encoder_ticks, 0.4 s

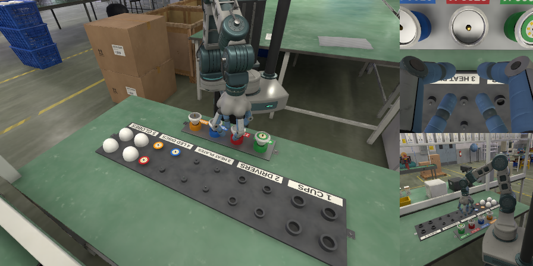R joints 84 -90 7 120 -1 53 -7, 393 -129 111, 0 1 -100, 97 23 0, 47, tips 0 -33 157, 33 0 158, 0 33 158, -33 0 157. Torso joints 537. Base. Camera 926 -264 575, -75 3 -66, 7 100 -3
3001,1025,2126,3417,2042,2649,1973,47,0,-33,157,33,0,158,0,33,158,-33,0,157,537,0,0,2048

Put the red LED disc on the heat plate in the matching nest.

3043,1175,2184,3358,2048,2650,1777,47,0,-34,158,34,0,157,0,33,158,-33,0,157,537,0,0,2048
